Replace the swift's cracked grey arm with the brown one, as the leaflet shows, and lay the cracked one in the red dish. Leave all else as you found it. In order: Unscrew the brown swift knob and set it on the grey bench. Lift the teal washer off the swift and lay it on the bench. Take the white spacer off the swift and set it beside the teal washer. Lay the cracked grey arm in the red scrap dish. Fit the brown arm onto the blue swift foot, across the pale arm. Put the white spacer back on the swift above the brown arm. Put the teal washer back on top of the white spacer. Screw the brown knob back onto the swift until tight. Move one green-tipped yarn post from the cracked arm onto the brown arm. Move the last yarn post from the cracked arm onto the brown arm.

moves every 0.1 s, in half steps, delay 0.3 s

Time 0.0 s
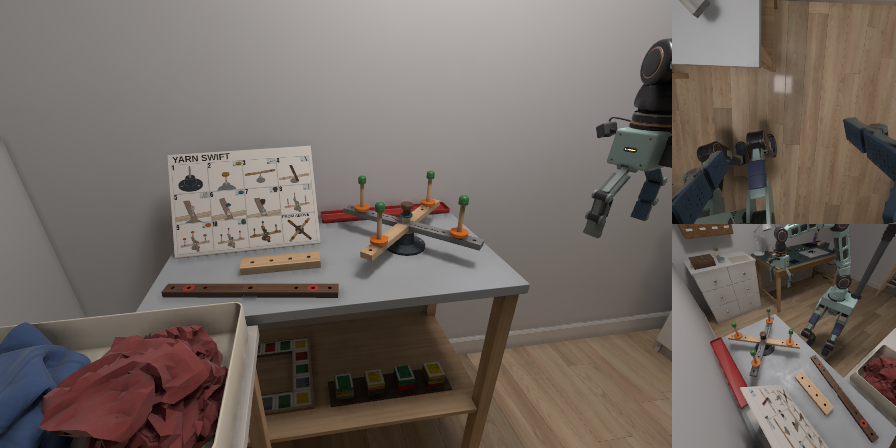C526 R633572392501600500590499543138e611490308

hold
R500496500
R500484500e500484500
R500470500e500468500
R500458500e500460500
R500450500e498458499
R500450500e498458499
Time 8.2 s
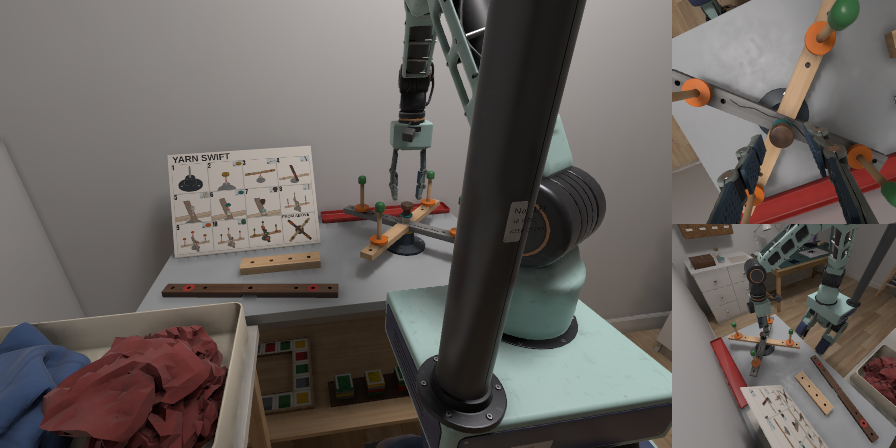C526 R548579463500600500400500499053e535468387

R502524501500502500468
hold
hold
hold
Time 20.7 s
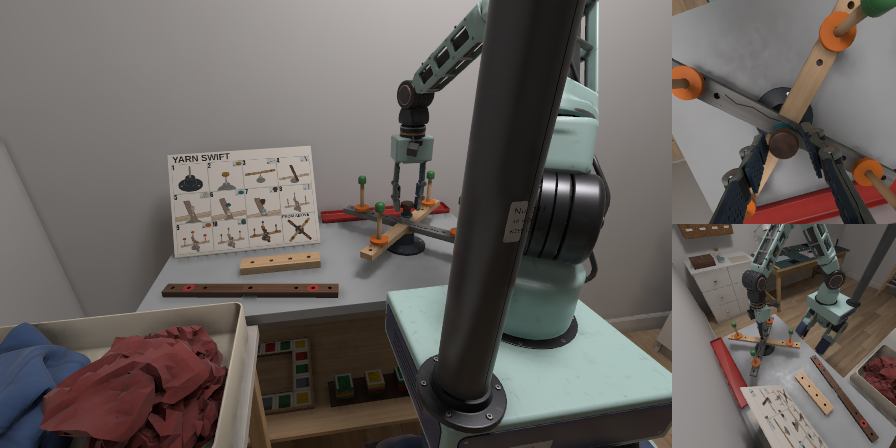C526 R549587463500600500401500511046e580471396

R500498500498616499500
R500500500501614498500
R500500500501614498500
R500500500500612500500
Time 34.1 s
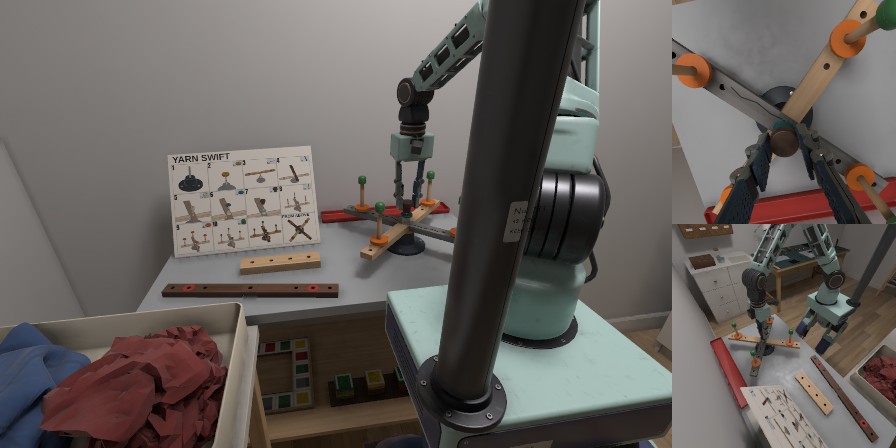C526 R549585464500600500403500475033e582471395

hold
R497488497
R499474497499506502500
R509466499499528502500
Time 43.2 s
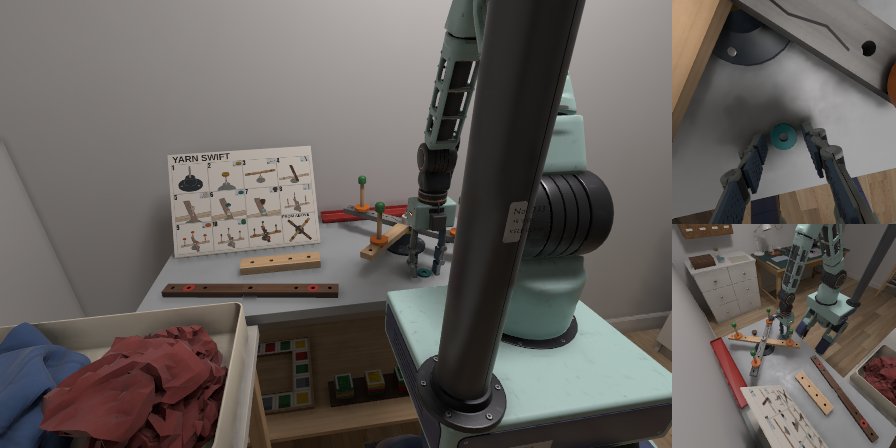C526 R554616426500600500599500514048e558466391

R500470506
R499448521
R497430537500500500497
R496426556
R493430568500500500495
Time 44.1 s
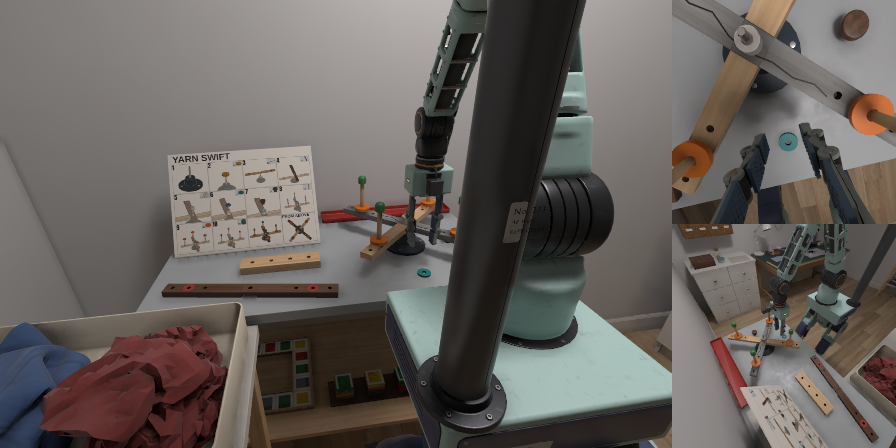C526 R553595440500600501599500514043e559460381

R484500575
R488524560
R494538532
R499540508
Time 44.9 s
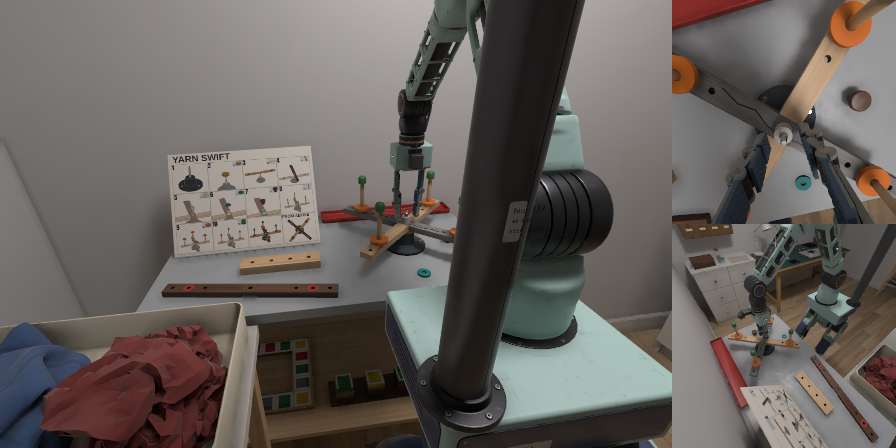C526 R549593463500600500599500514040e557469396

R500500500500498500500
hold
hold
hold
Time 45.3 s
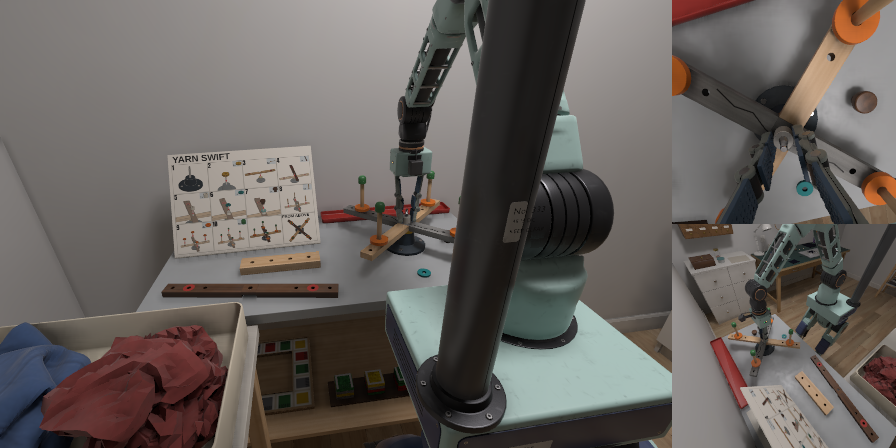C526 R549595463500600500599500514024e557470397

R500500500500500500492
hold
hold
R500486500
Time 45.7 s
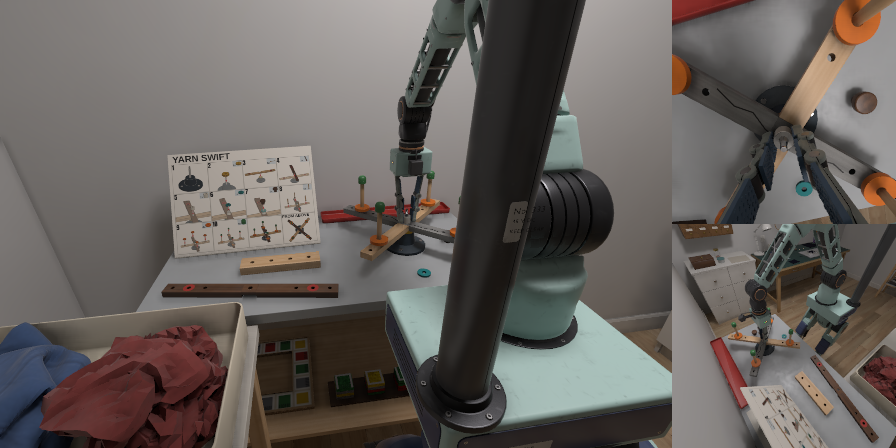C526 R549595463500600500599500515023e557470397

R500472500
R500460500
R499454497
R501452492
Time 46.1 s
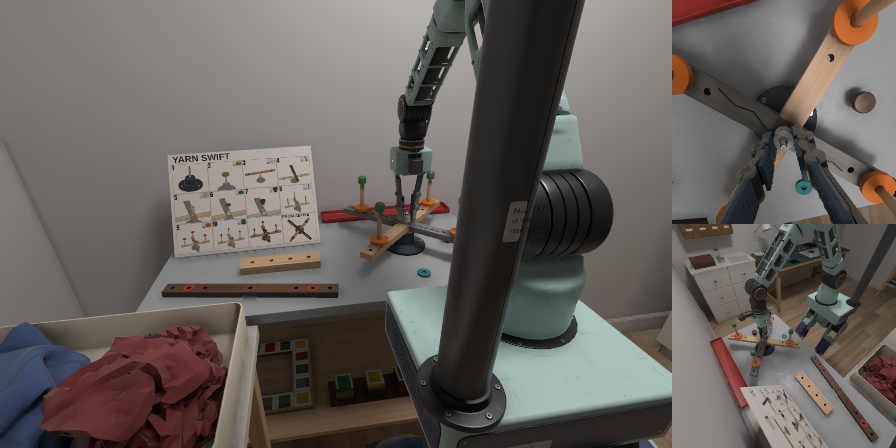C526 R549593463500600500599500515023e557469395

R503456482
R507478460
R510506440
R514538430
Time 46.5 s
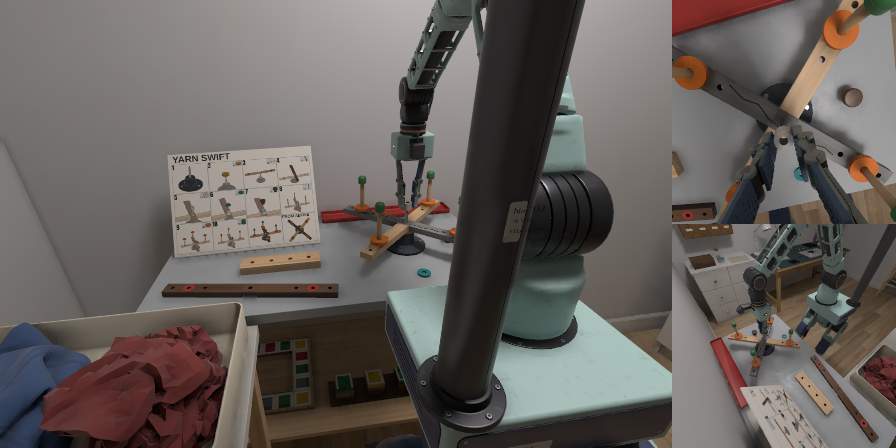C526 R549583461500600500599500515023e558465389

R514564428
R510580435
R507584443
R504584455
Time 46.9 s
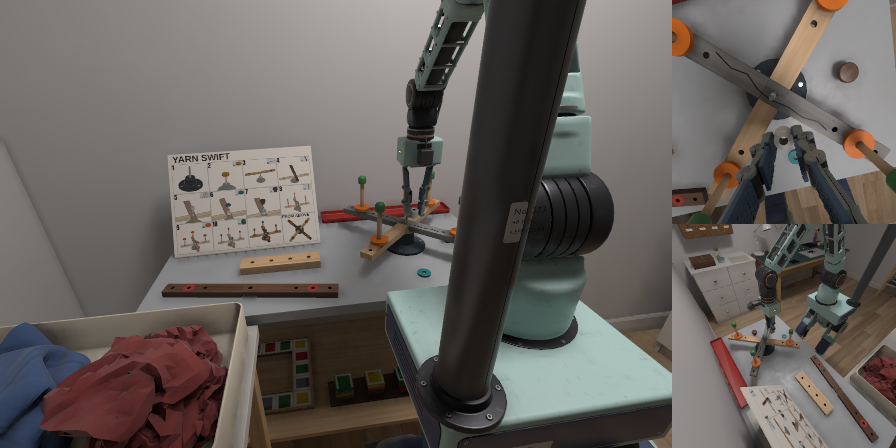C526 R552590447500600500599500515023e559461383

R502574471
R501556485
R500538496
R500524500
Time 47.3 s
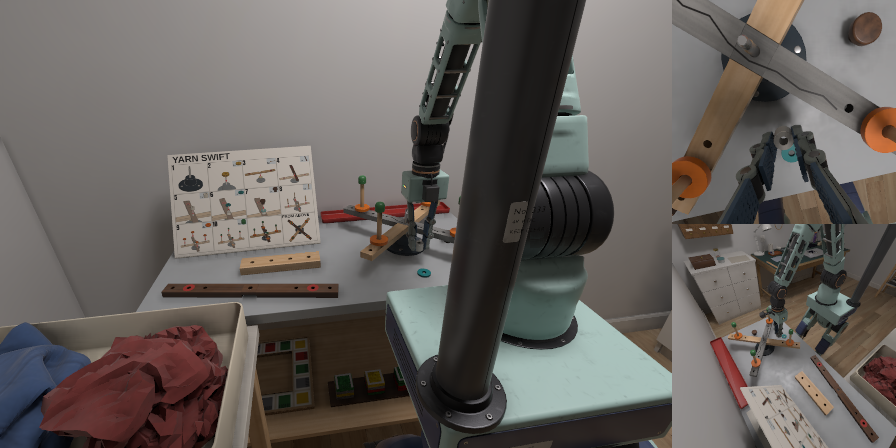C526 R553607437500600500599500515023e558465389

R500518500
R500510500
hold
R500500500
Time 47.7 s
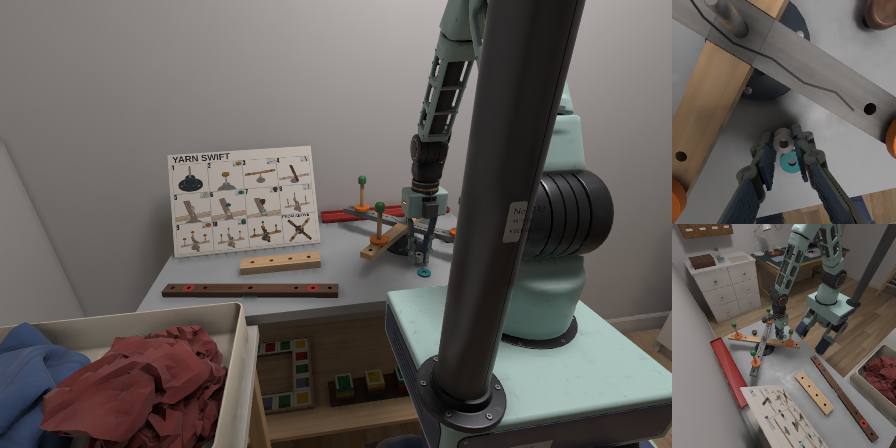C526 R553614437500600500599500515021e557468394

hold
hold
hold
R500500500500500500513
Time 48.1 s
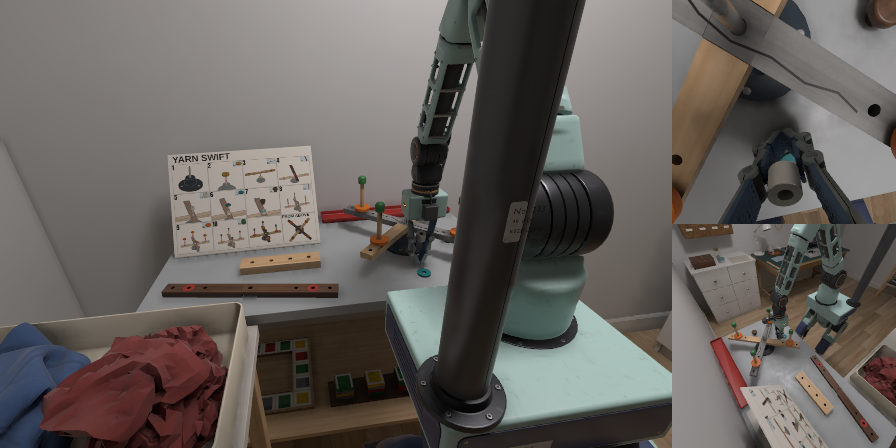C526 R553615437500600500599500515012e557468395

hold
hold
hold
hold
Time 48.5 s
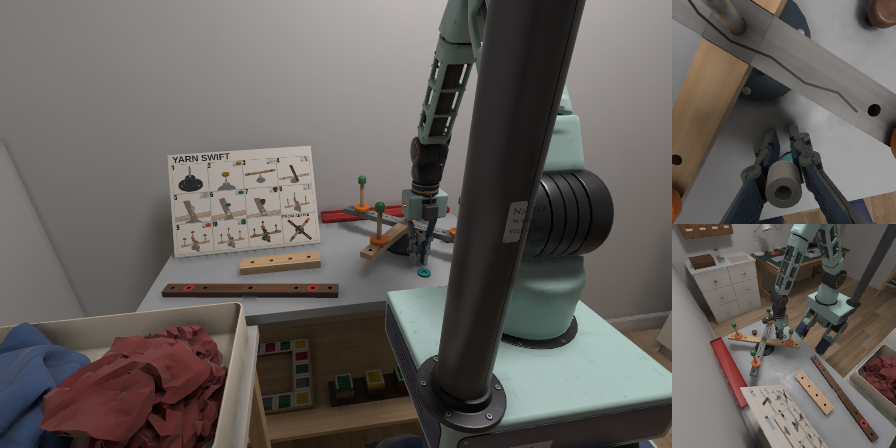C526 R553615437500600500599500515023e557468395

hold
hold
hold
R500500500500500500510
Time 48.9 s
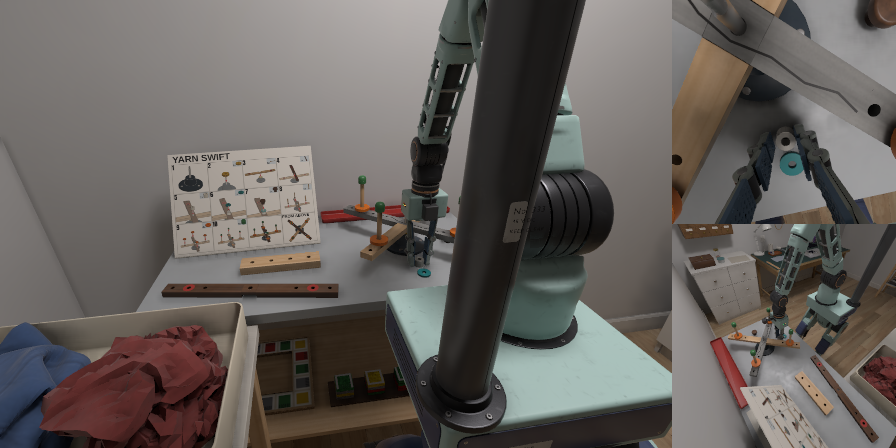C526 R553615437500600500599500515028e557468395

hold
hold
hold
R500492500
R500480500
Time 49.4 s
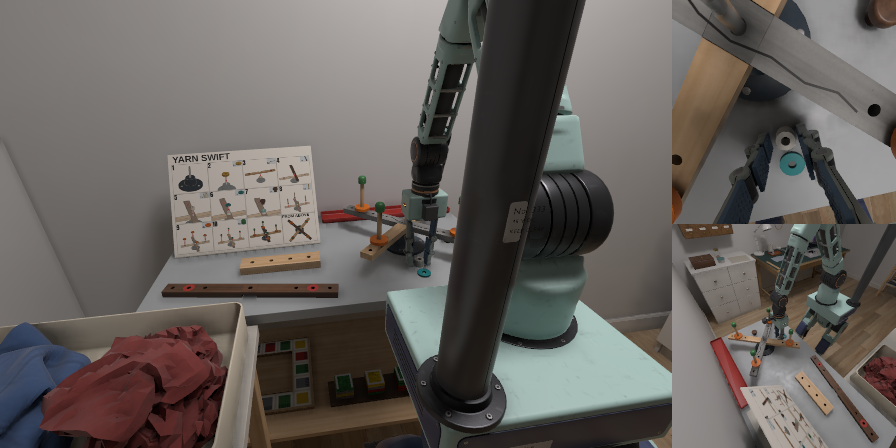C526 R553615437500600500599500515038e557468395

R500460500
R499438502
R497420507500496500500
R494404515500490500500
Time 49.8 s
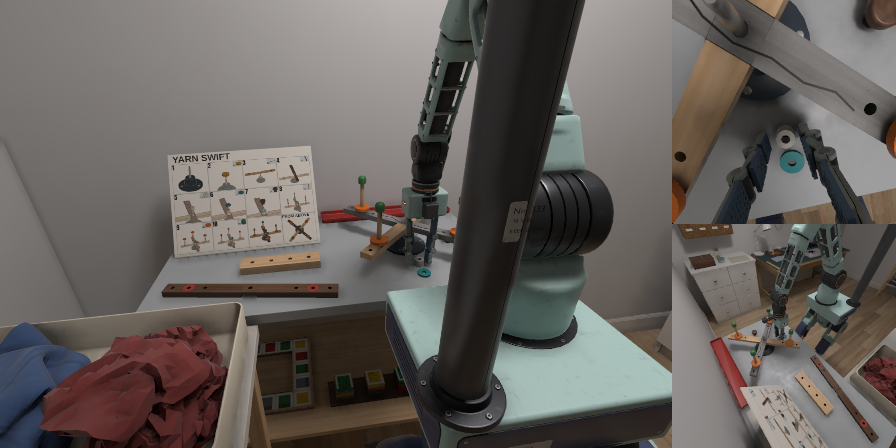C526 R553611437500600500599500515039e558466391

R489410530500478500504
R483426551500464500500
R479448571498452499509
R474462586498444499500
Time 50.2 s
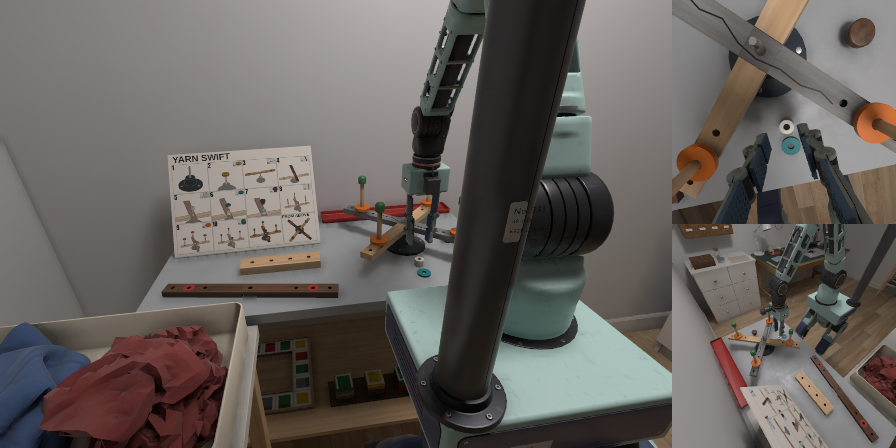C526 R552593439500600501598500520038e559459378

R469482593500436500500
R468506590502432501500
R472522568500444500500
R481526544502464501500
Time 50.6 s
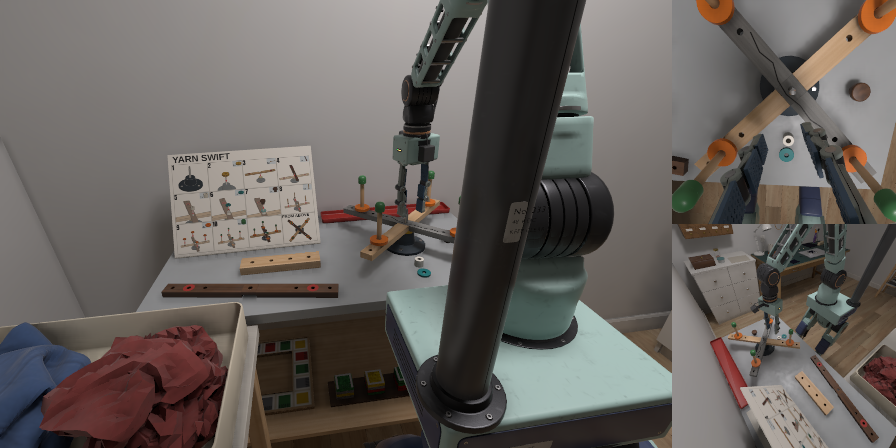C526 R547582455500600500584500555048e559463387

R490526522502480501503
R497522507
R499516502
hold
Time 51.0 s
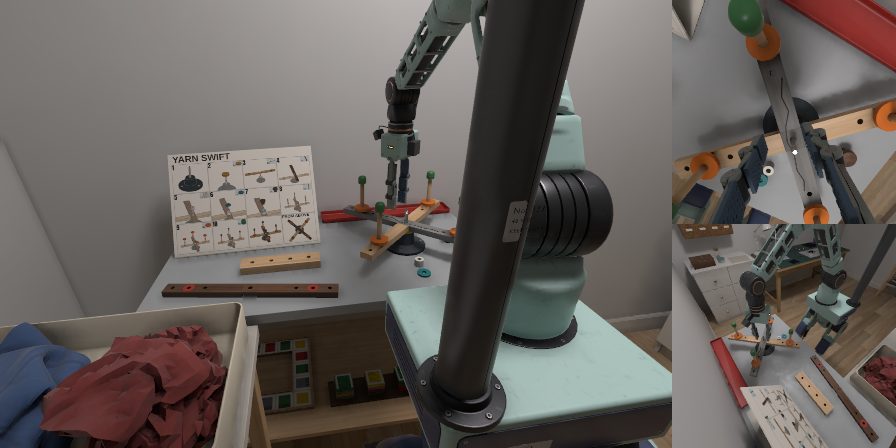C526 R542586468500600500559500581048e559470397

hold
hold
hold
hold
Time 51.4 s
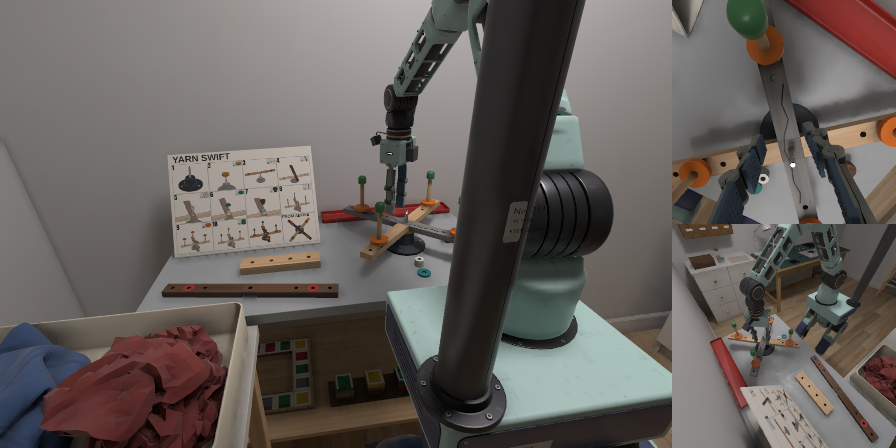C526 R541589469500600500557500582051e559471398

R502512501500502500500
R503524503500504500500
R501534503500504500500
R499536502500504500500
R500532500
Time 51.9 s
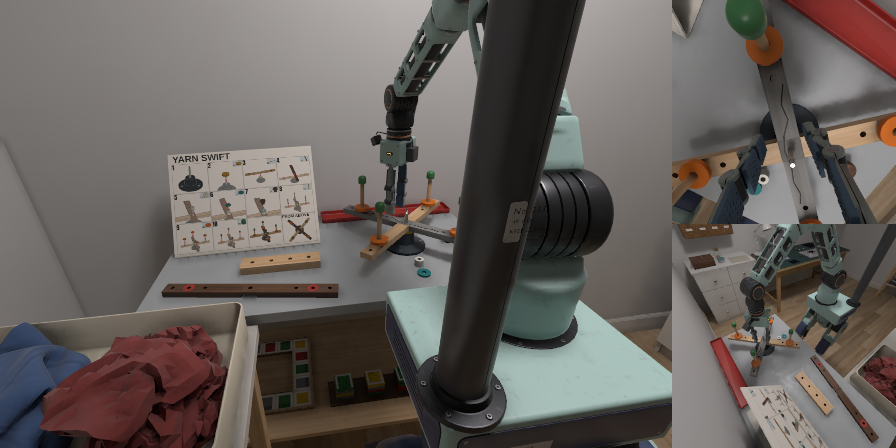C526 R542590469500600500558500581051e559472399

R502524501500502500460
R500514500500500500460
R500506500500498500460
R500500500502498501461
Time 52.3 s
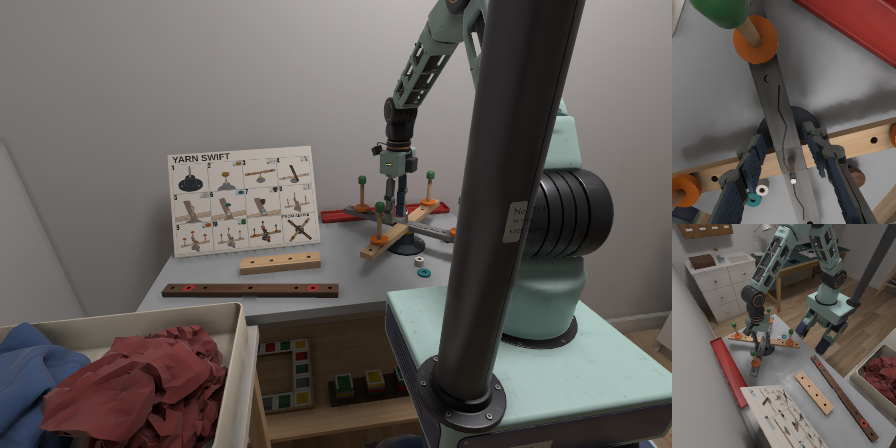C526 R542598469500600500560500580051e558474403

hold
hold
hold
hold
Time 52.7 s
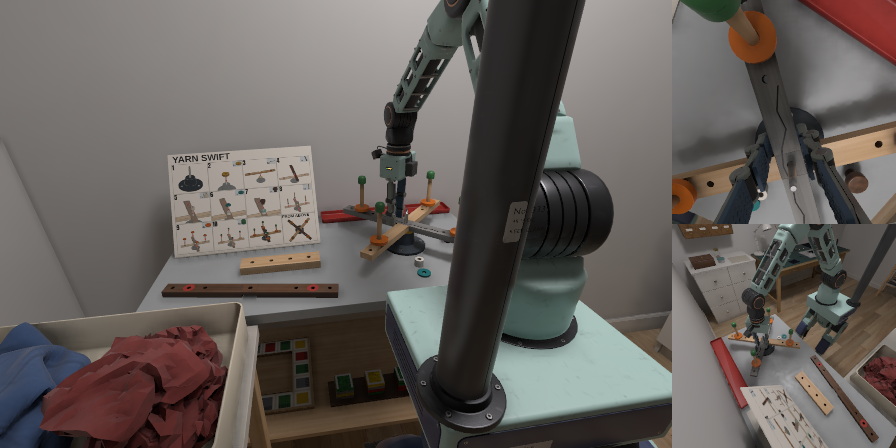C526 R542599469500600500560500580033e559474403

R500488500
R500474500
R500462500
R500454500
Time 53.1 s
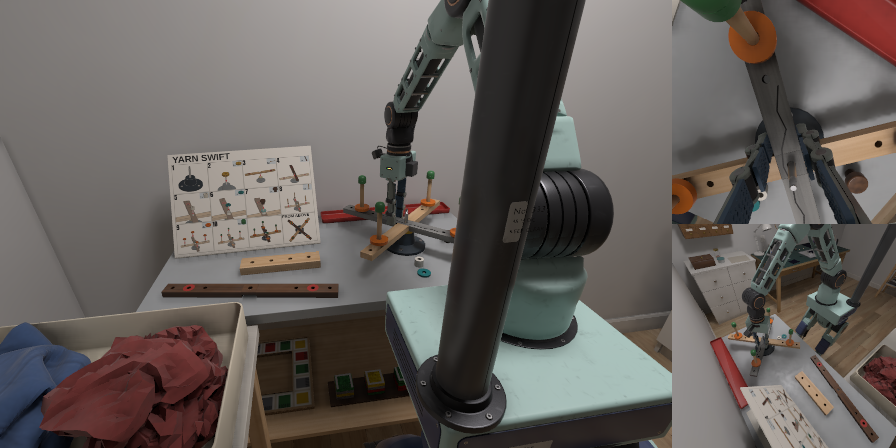C526 R542599469500600500560500580033e559474402

R499452502
R499454502
R500454504
R503450510501496498500
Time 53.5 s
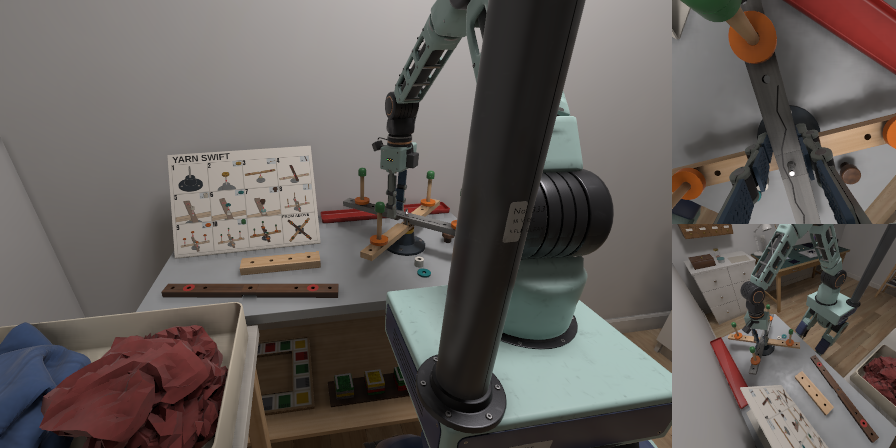C526 R542590469500600501560500580033e559471398

R507440533506488496500
R510432557509480493500
R514432571512476492500
R516432581516472491500
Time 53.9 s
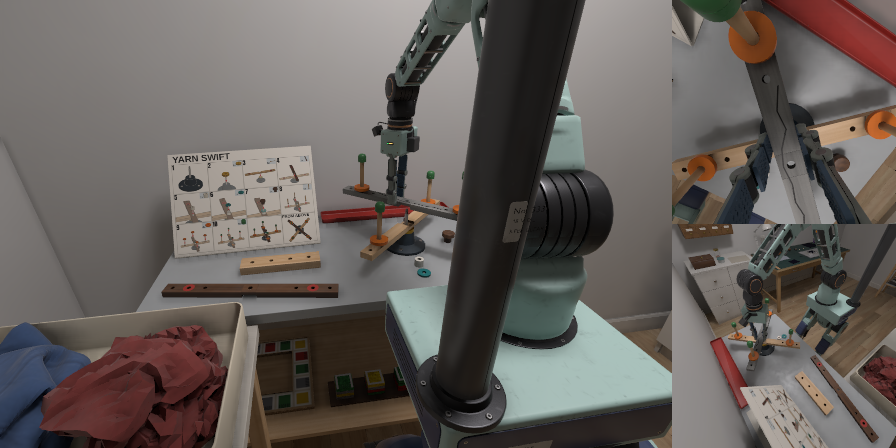C526 R542579471501600502558498582033e559468395

R516436583518468492500
R513446580517468494500
R507468573515468495500
R500492566514470497500
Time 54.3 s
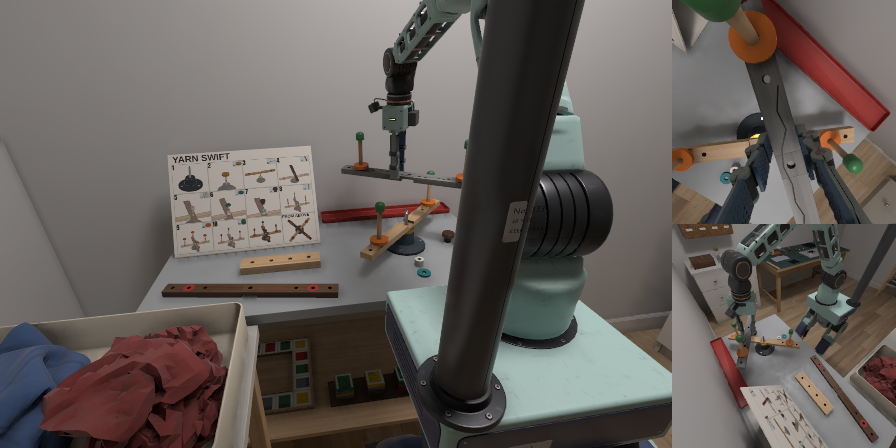C526 R545564487505599512540487591033e560470398

R490532556511470498500
R478566547507472498500
R467590541504474500500
R464598533504478500500
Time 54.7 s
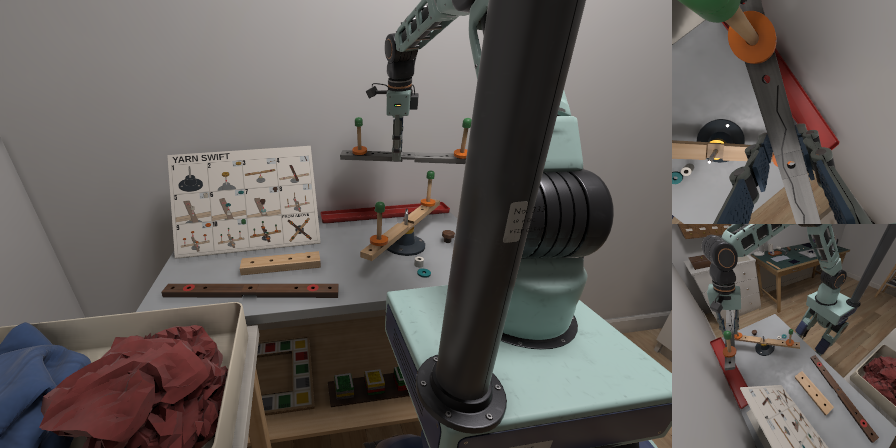C526 R546560503504597523517476596033e561475404

R466600528504480500500
R465598525502482501500
R468598522502484501500
R472590517502488501500
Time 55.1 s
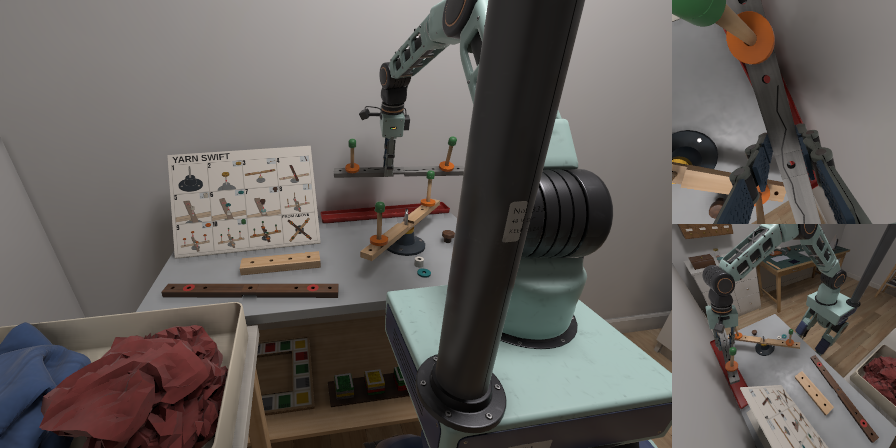C526 R540579511500596527499473596033e560485413

R481568510502492501500
R490548505
R497528501
R498520499
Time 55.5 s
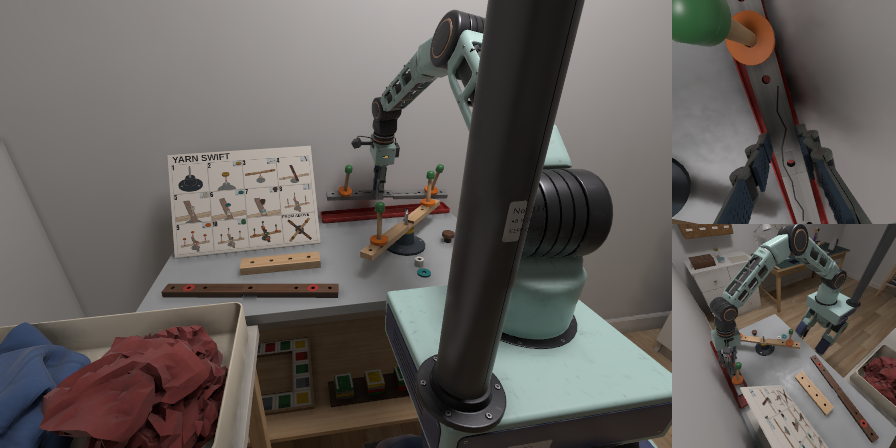C526 R533599516496596527488473595033e559497421

R500510500
hold
hold
hold
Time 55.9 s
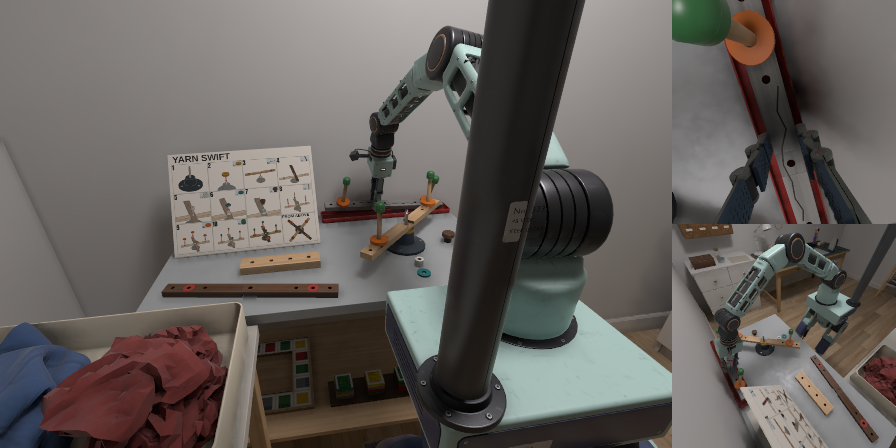C526 R532606516496596527487472595033e558499423

R499498502501500498500
R496500505500500496500
R495504507500500494500
R495506509502500494500
R495504507501500496500
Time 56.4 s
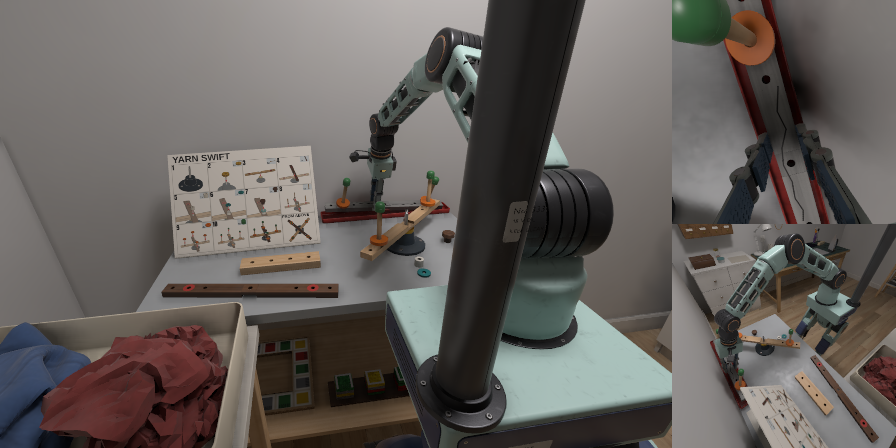C526 R532606517497596527487472595033e557500423

R499506504
R500510500
R500510500
R500510500
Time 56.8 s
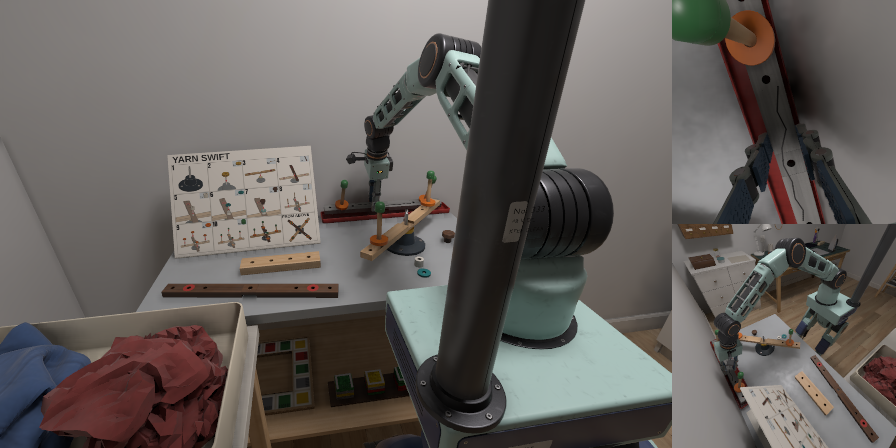C526 R531607519500596528487472595033e555502424

R500510500
R501510498
R498510499
R498512499
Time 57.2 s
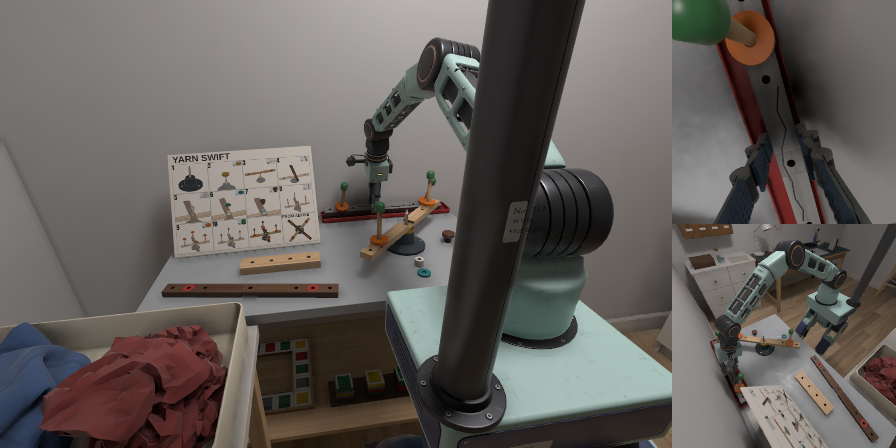C526 R531610519500596528487473595033e554504425

R500512500
R500500500500500500500
hold
hold
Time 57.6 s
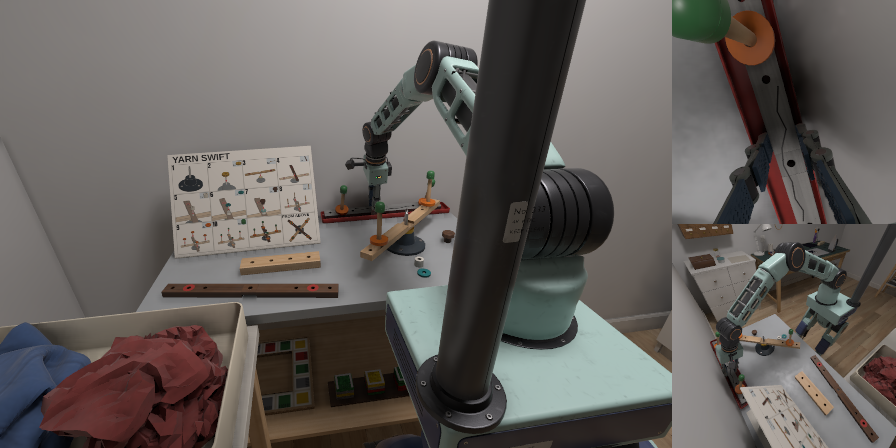C526 R531611519501596528486472595033e554504425

hold
hold
hold
R502500501499502502510
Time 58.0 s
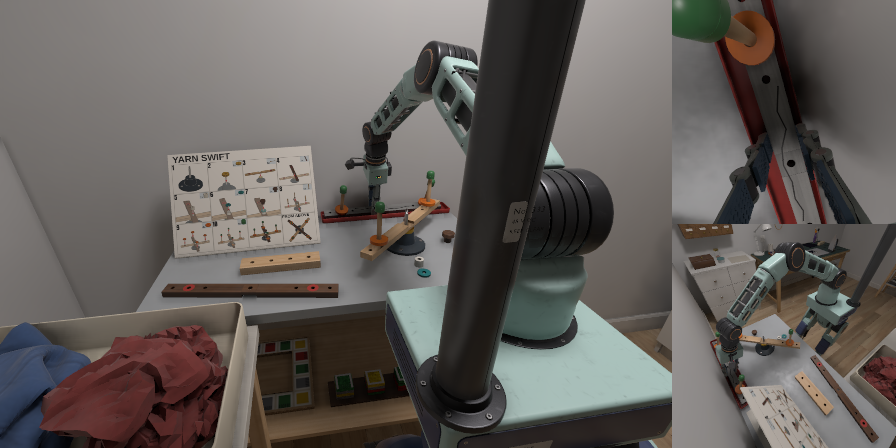C526 R531611519501596528486472595033e554504425

R503500499499502502507
hold
R498500499
R498498499
R499486497
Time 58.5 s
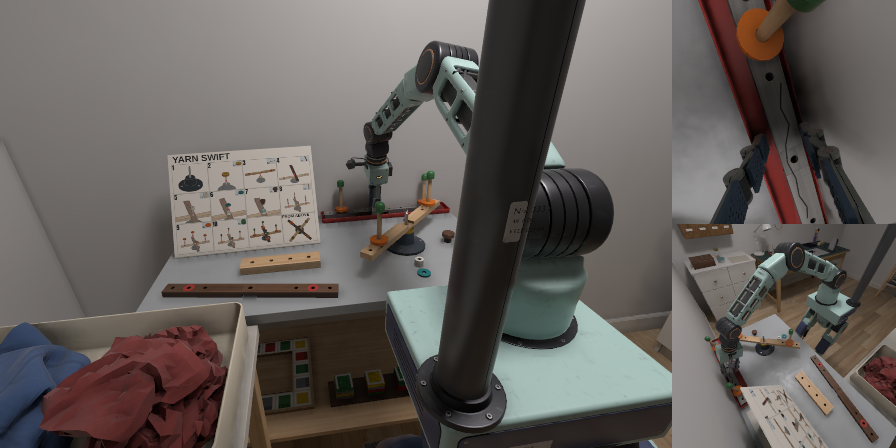C526 R532611518500596528487473595040e554504425

R497474490
R486470475
R471474457497500501500
R451480437496500500500
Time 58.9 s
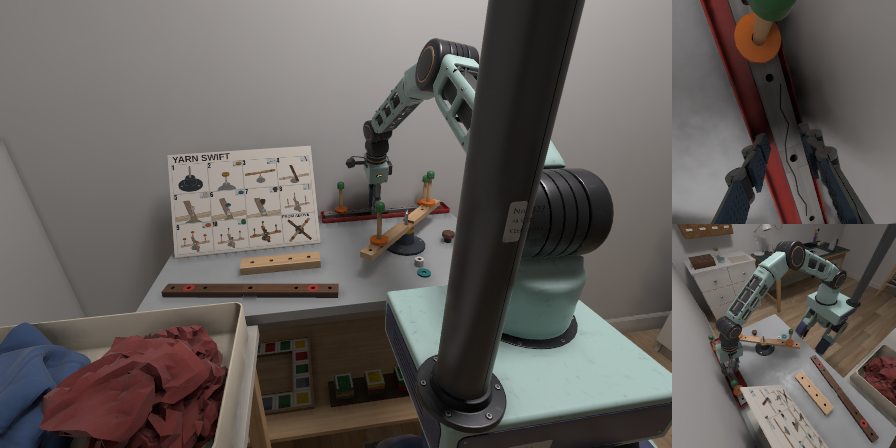C526 R531608518500596528487472595040e554502424

R438486421494500500500
R430490414494500500500
R431492416494500500503
R431494416494500500500
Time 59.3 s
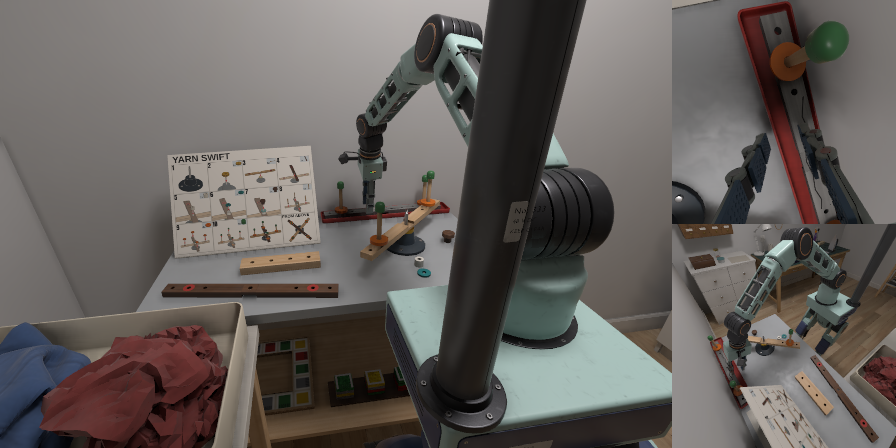C526 R522604505500597526487475596040e550492417

R430494414492500499500
R432494414492502499500
R428494413491502501500
R429494416489504500500
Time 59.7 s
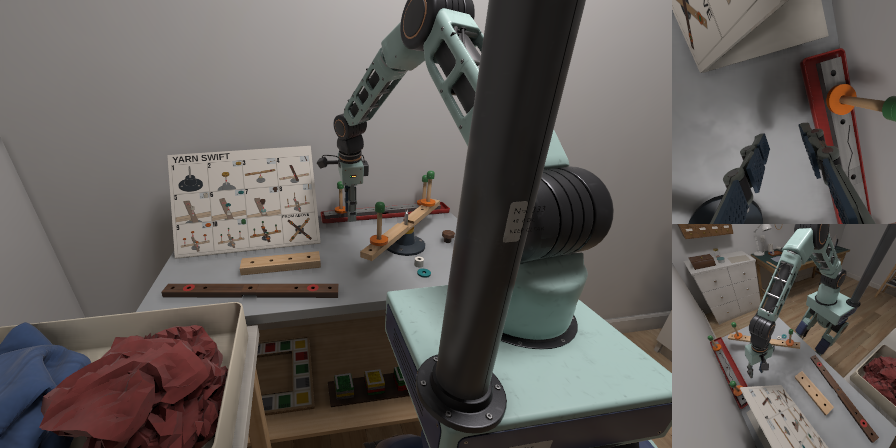C526 R507602486501598522487478597043e542484409

R429494416487506501505
R427494417485510501500
R426496419485512501505
R423498420487510501500
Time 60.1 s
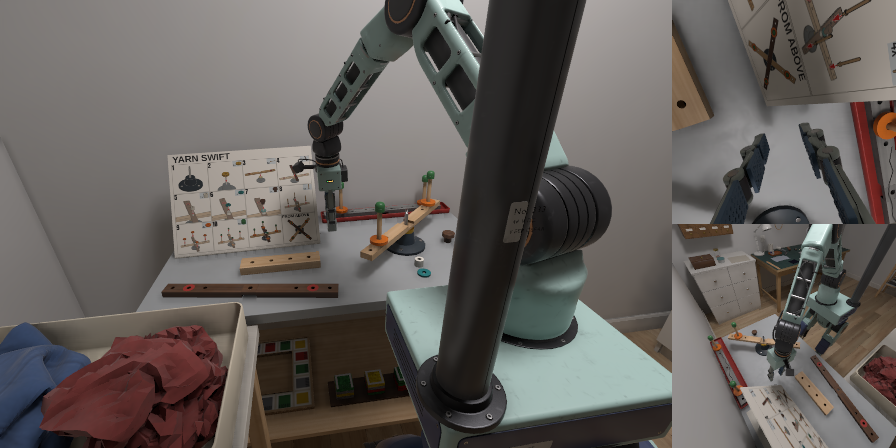C526 R491601467501599515490485598044e535480402

R424498418490508503500
R426498419493506502500
R424498418496504500500
R423500420496504500500
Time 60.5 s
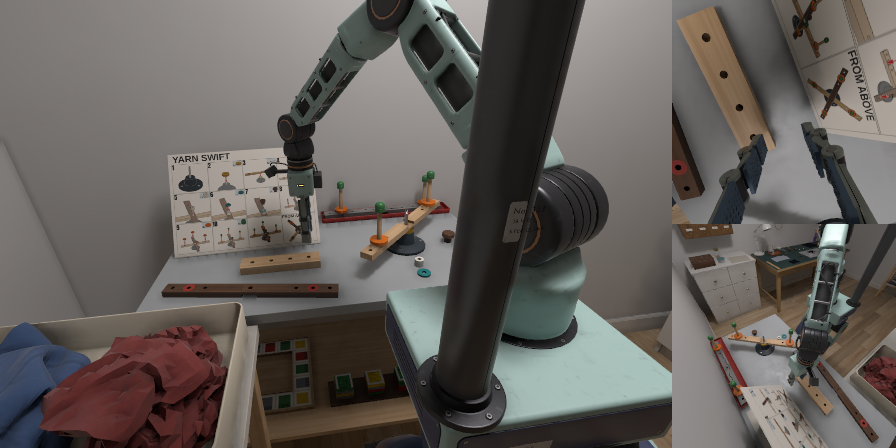C526 R475600449501600506498494600049e527479398

R425500420
R425500420496502500500
R426500419496502500500
R428502424497502501500
